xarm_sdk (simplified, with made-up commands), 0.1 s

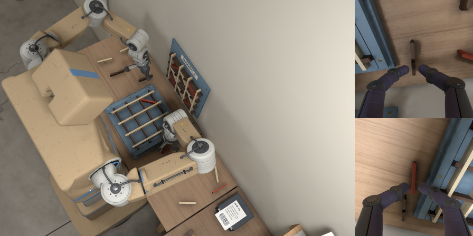R 337 -159 920, 0 0 -100, -23 97 0, 15, tips 0 -16 146, 0 15 146. L 444 202 907, 17 -3 -99, 16 99 0, 15, tips 0 16 146, 0 -16 147. Base. Camera -19 -474 2444, 28 25 -93, 83 -55 10
right.set_servo_cartesian([336.5, -158.8, 920.2, 179.9, 0.2, -166.6])
right.set_gripper_position(101)
right.move_thumb(0.0, -16.2, 145.7)
right.move_index(0.0, 15.4, 146.5)
left.set_servo_cartesian([443.6, 202.1, 907.2, -179.9, 9.9, 170.8])
left.set_gripper_position(103)
left.move_thumb(0.0, 16.3, 145.8)
left.move_index(0.0, -15.6, 146.7)
base.move(0.0, 0.0, 0.0)

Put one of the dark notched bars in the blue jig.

right.set_servo_cartesian([336.7, -158.6, 920.2, 179.9, 0.2, -166.6])
right.set_gripper_position(99)
right.move_thumb(0.0, -15.4, 145.6)
left.set_servo_cartesian([445.7, 201.5, 895.8, -179.9, 9.9, 170.8])
left.move_thumb(0.0, 16.1, 145.8)
left.move_index(0.0, -16.1, 146.8)
